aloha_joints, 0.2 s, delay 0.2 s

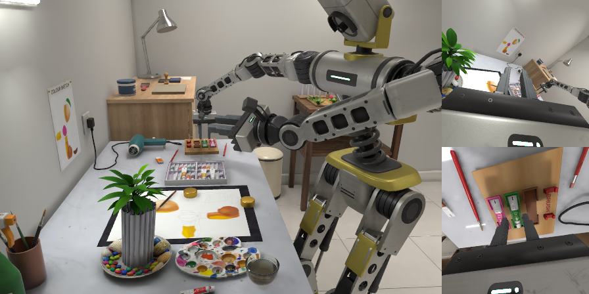R joints 66 86 -109 48 -65 56 63, 237 -730 57, -3 -8 -100, 95 -30 0, 30. L joints 110 45 -128 115 -78 -22 -160, 492 16 341, 48 -87 -9, -75 -46 47, 22. Torso joints 424. Base. Camera 812 762 572, -38 -86 -34, -91 40 0
[1.916, 0.780, -2.236, 2.002, -1.355, -0.392, -2.785, 0.20, 1.158, 1.505, -1.901, 0.836, -1.128, 0.986, 1.104, 0.28, 0.424, 0.000, 0.000, 0.000]

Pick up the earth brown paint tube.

[1.916, 0.780, -2.236, 2.002, -1.356, -0.392, -2.785, 0.20, 1.178, 1.667, -1.844, 1.048, -1.218, 1.003, 0.664, 0.28, 0.424, 0.000, 0.000, 0.000]
